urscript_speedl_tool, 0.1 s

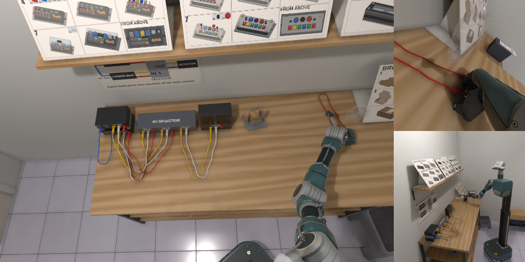R 573 1281 520, -4 99 15, 98 1 20, 0, tips 18 35 106, 19 57 107, 6 43 73, -10 40 65, -21 39 59. Base. Camera 1276, -9 91 42, 100 10 0

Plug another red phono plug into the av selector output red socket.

speedl(in_tool([-0.002, -0.016, -0.063, 0.00, 0.00, 0.00]), a=5)
rq_move(255)
set_thumb([0.003, -0.024, 0.012])
set_index([0.003, 0.024, 0.012])
set_middle([0.000, 0.000, 0.000])
set_ring([0.000, 0.000, 0.000])
set_little([0.002, 0.000, -0.014])
set_base([0.000, 0.000, 0.00])
